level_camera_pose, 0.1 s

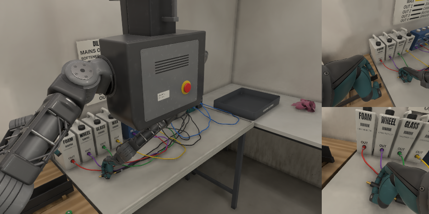R -315 794 974, -34 92 -21, -53 0 85, 2, tips 19 33 105, 19 57 107, 6 43 74, -10 40 65. L -434 541 813, 43 89 14, 62 -18 -77, 11, tips 17 -29 106, 17 -66 108, 7 -43 74, -10 -40 66. Base. Camera 789, -1 39 92, 100 3 0
R421699494466592479447500585002t500500500i500500500m500500500r500500500 L391635453543589514562482423011t500500500i500500500m500500500r500500500 B500500500

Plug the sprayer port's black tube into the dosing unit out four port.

R422700493467592478447501585000t502521489i504482489m500500498r500500497 Lm500500499
